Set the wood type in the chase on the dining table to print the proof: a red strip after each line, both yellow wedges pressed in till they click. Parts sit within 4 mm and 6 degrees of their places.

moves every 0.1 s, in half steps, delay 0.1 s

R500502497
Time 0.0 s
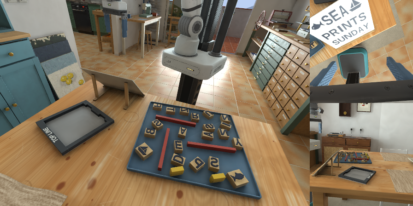C536 R457541438501600500424500565110e527435474

B504500502
B513500506
B524500513
B533501521
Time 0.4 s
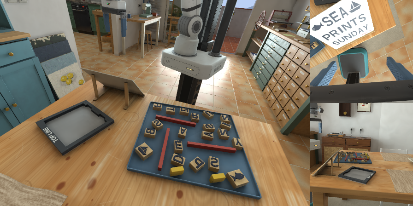C536 R455540438500600499424501565110e526435472

B539501529
R496514465 B541501529
B536499527
B528499528
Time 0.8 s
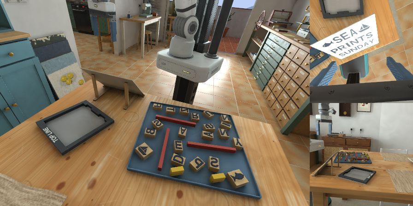C536 R447542416501600501422500562110e515437456

B516500524
hold
hold
hold
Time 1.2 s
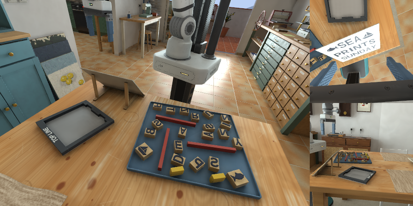C536 R447540413500600499419501559110e514435452

hold
hold
hold
hold
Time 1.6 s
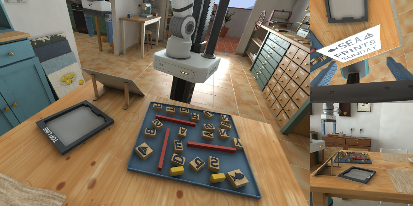C536 R446541410501600500419500559110e511436449

hold
hold
hold
R503498515 B500500500
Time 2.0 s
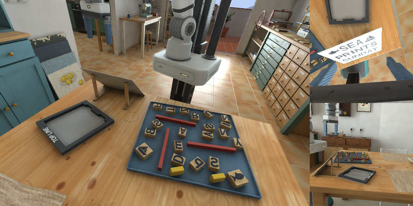C536 R446541409501600501419500559110e513436451

R502512496e504508502
R499530484e504522502
R498546482e506534506
R498558482e508538509
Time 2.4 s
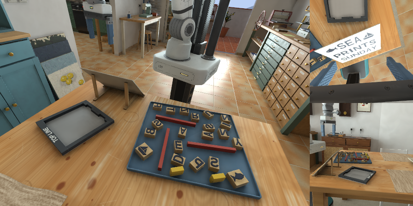C536 R446545412500600500419501559110e512440450

R499560484e511538514
R498552487e518536520
R499548491e521534525
R499544498e522532526
